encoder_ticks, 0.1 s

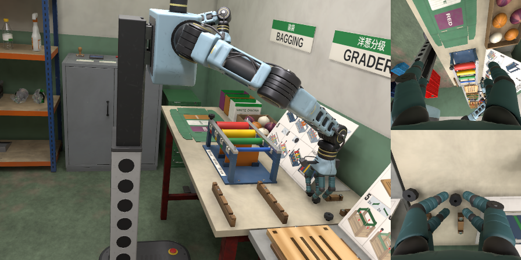R joints 70 42 -103 63 89 -60 -68, 530 -321 44, -1 0 -100, -1 100 0, 24, tips 18 -20 131, 19 20 131, -19 20 131, -19 -20 131. L joints 139 101 -122 115 -67 104 11, 334 369 360, -8 -38 -92, 98 -21 0, 112, tips 19 66 131, 19 -66 131, -19 -66 131, -19 66 131. Torso joints 813. Base. Camera -145 -1250 620, 22 91 -35, 98 -20 10
2846,2523,871,2760,3057,1367,1275,24,18,-20,131,19,20,131,-19,20,131,-19,-20,131,3626,3194,658,3359,1287,3235,2179,112,19,66,131,19,-66,131,-19,-66,131,-19,66,131,813,0,0,2048

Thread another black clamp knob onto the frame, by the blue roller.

2837,2517,872,2748,3054,1381,1272,21,18,-19,131,19,16,130,-19,17,130,-19,-17,130,3626,3194,658,3358,1287,3235,2179,112,19,66,131,19,-66,131,-19,-66,131,-19,66,131,813,0,0,2048
